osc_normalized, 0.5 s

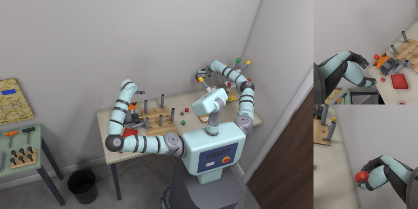R 674 -248 226, -1 1 -100, 80 60 0, 23, tips 12 19 104, 20 55 105, 6 55 105. L 422 378 418, 0 0 -100, -100 0 0, 41, tips 13 -12 105, 20 -66 105, 5 -66 105. Base. Camera -575 557 1417, 65 -24 -72, -31 -95 3

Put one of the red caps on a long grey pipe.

[-0.170, 0.614, 0.350, 0.005, 0.002, 0.396, 0.79, -0.003, -0.032, 0.010, 0.003, 0.014, 0.004, -0.004, 0.010, 0.004, 0.001, 0.002, -0.001, 0.000, 0.000, 0.000, -0.01, 0.000, 0.000, 0.000, 0.000, 0.000, 0.000, 0.000, 0.000, 0.000, 0.000, 0.000, 0.000]
